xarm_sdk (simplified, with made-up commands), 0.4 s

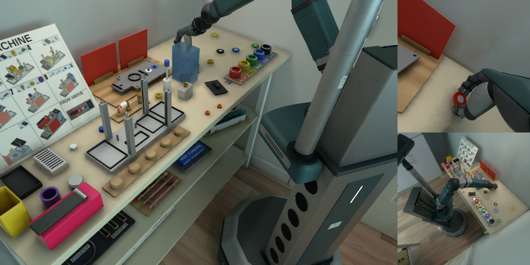R 637 310 875, 1 10 -100, 94 35 4, 31, tips 15 23 124, 24 70 125, 7 70 125. Base. Camera -496 670 1471, 69 -29 -66, -33 -94 7
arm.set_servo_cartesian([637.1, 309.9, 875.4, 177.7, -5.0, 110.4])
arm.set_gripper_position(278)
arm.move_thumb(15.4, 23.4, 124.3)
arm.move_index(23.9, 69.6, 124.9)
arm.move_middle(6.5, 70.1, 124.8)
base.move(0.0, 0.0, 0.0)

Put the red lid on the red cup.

arm.set_servo_cartesian([584.9, 265.0, 916.4, 177.6, -5.0, 109.0])
arm.set_gripper_position(141)
arm.move_thumb(16.4, 33.4, 122.3)
arm.move_index(23.0, 64.3, 123.9)
arm.move_middle(6.6, 65.0, 123.7)
